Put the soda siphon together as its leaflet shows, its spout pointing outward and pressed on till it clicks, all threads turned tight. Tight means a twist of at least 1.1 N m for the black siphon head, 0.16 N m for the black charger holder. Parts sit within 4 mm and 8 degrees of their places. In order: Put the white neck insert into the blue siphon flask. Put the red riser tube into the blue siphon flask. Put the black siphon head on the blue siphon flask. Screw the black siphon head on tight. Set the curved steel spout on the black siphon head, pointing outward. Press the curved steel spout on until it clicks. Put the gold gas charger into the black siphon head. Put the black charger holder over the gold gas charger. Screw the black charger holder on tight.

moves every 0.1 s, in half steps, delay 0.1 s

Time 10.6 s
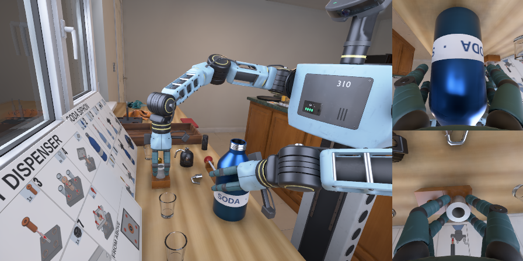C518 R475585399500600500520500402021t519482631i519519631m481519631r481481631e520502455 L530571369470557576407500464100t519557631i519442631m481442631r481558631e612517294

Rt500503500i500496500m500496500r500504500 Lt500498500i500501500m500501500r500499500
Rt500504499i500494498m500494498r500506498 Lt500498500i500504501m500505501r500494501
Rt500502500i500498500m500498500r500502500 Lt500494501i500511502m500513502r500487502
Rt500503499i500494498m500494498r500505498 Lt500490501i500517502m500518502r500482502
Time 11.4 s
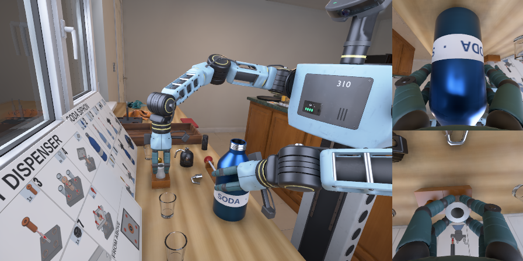C518 R475585399500600500520500402006t519489630i519510630m481510629r481489630e520502455 L530571369470557576407500464087t519552631i519448632m481447632r481554632e612517294

Rr500512495
Ri500488495
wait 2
R501490501 L501502501
R501480501
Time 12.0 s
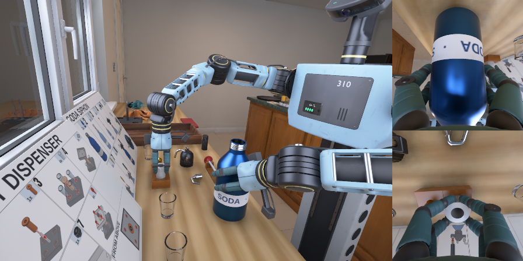C518 R475584399500600500520500402005t519489629i519510630m481510630r481490630e520502455 L530571369470557577407500464087t519552631i519448632m481447632r481554632e612517294

R501462501
R503444500
R510424495500492500500
R522408491501482499500
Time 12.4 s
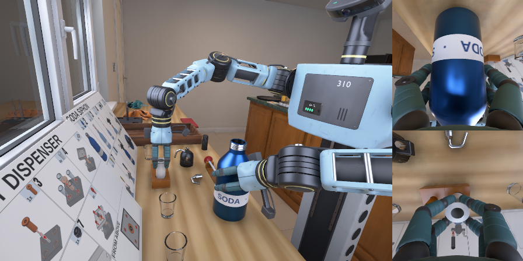C518 R475578399500600500520500402005t519489629i519510630m481510630r481490630e520500456 L530572369470557577407500464087t519552631i519448632m481447632r481554632e612517294

R539390482501466499500
R552374475500452500500
R564364470500440500500
R571356466500434500500
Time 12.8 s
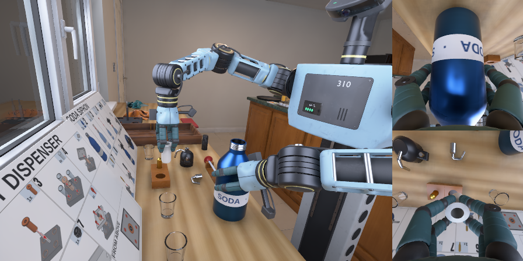C518 R481561395500600500538500408005t519489629i519510630m481510630r481490630e522492458 L530572369470557577407500464087t519552631i519448632m481447632r481554632e612517294

R575354464501430499500
R577354463501428499500
R578358461501428499500
R581366461500428500500
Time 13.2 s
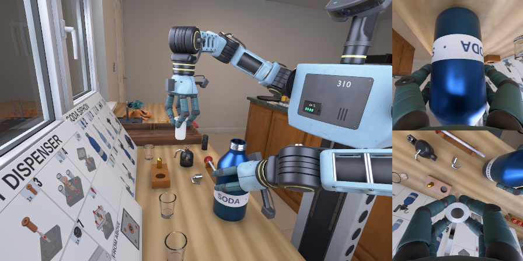C518 R492537389500600500570500429005t519489629i519510630m481510630r481490630e525482459 L530572369470557577407500464087t519552631i519448632m481447632r481554632e612517294

R594392456500428500500
R606426449500428500500
R622470442501428499500
R630502436501430499500
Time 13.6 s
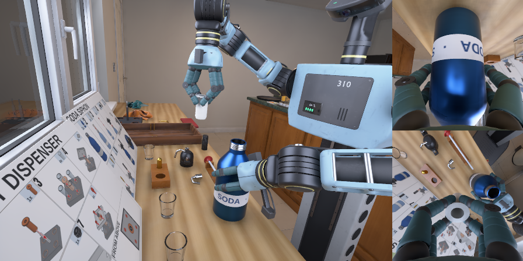C518 R507521382499600500592501462005t519489629i519510630m481510630r481490630e529475455 L530571369470557577407500464087t519552631i519448632m481447632r481554632e612517294

R626526440500438500500
R610536448499448499500
R578536464499464499500
R548530479499478499500
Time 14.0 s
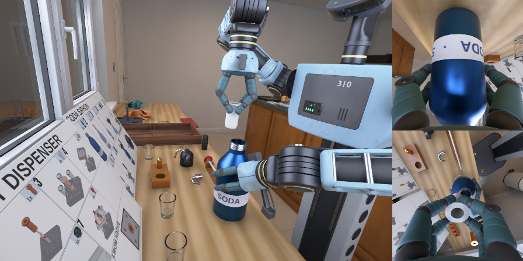C518 R526524372499600500600501495005t519489629i519510630m481510630r481490630e531474449 L530572369470557577407500464087t519552631i519448632m481447632r481554632e612517294

R522518491499488499500
hold
hold
hold
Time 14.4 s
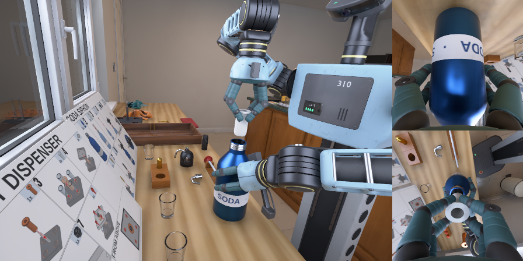C518 R530527370499600500600501502005t519489629i519510630m481510630r481490630e531475446 L530572369470557577407500464087t519552631i519448632m481447632r481554632e612517294

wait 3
R501500501
hold
hold
R500502503
R499506504e501498501
R499512504
R499516504
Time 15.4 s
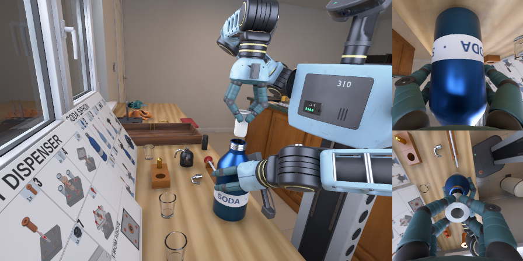C518 R530528370500600500600500502005t519489629i519510630m481510630r481490630e531475447 L530572369470557577407500464087t519552631i519448632m481447632r481554632e612517294

R499520504
R499524504
R502526504
R502530504
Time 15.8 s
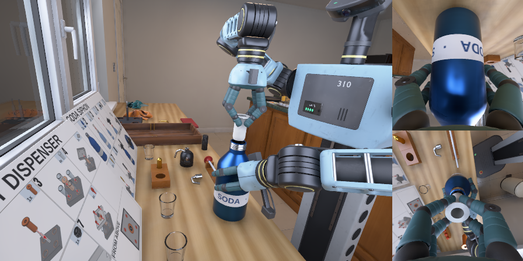C518 R530531370500600500600500502005t519489629i519510630m481510630r481490630e531476447 L530572369470557577407500464087t519552631i519448632m481447632r481554632e612517294

R500534503t499506498i501488495m501489495r501513495
R500538503
R501536501
R501530501i501488495m501489495r501512494
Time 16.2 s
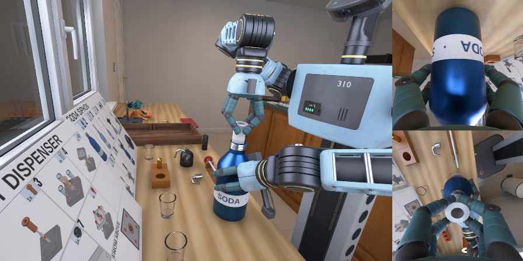C518 R530537370500600500600500502005t519489630i519510630m481510629r481490630e529477447 L530572369470557577407500464087t519552631i519448632m481447632r481554632e612517294

R501518501i501489495m501490495r501512494
Rt499505498i501490496m501490496r501511495
Ri501490496m501491496r501511496
Ri501490495m501490496r501511495
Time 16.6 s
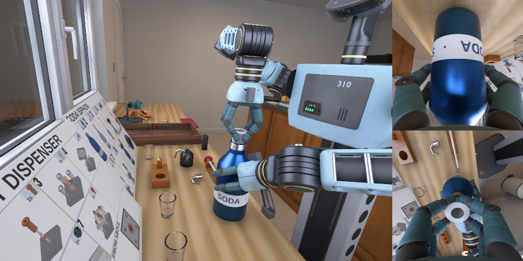C518 R530540370500600500600500502005t519489630i519510630m481510629r481490630e529479447 L530572369470557577407500464087t519552631i519448632m481447632r481554632e612517294

Ri501489495m501490495r501511495
Ri501490496m501490496r501511495
R501500501t500503499i501495498m501495498r501506498
Rt500501500i500501500m500501500r500500501
Rt500498500i500502500m500502500r500498500
Rt500497500i500503500m500503500r500497500
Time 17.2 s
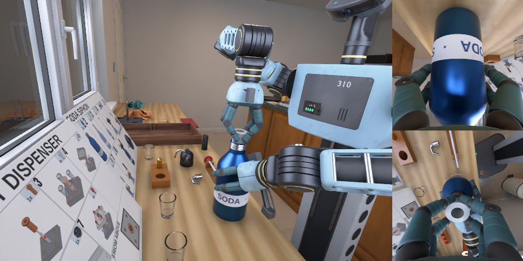C518 R530541370500600500600500502006t519489630i519511630m481511630r481489630e529479447 L530572369470557577407500464087t519552631i519448632m481447632r481554632e612517294

hold
hold
Rt500499500
hold
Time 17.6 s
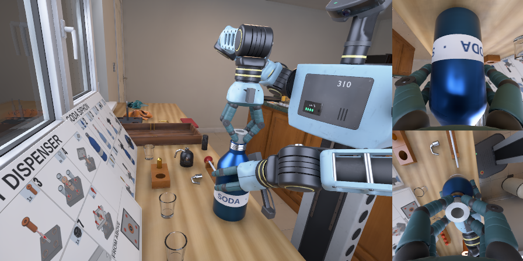C518 R530541370500600500600500502012t519486630i519514630m481514630r481486630e529479447 L530572369470557577407500464087t519552631i519448632m481447632r481554632e612517294

R500500503t500498500i500502500m500502500r500498500
R500502503
R500504503
R501506501
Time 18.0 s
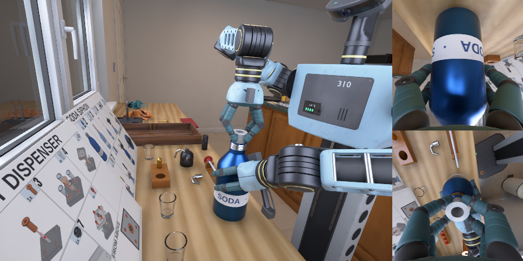C518 R530541370500600500600500502015t519484630i519515630m481515630r481485630e529479447 L530572369470557577407500464087t519552631i519448632m481447632r481554632e612517294

R501506501t500496500i500504500m500504500r500496500
R501506501t500496501i500505501m500505501r500495501
R501506501t500491501i500509501m500509501r500491501
Rm500508501
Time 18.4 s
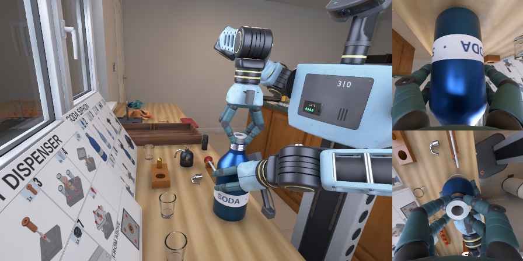C518 R530542370500600500600500502021t519481630i519518630m481518630r481482631e528479447 L530572369470557577407500464087t519552631i519448632m481447632r481554632e612517294

hold
Ri500503500r500497500
hold
hold
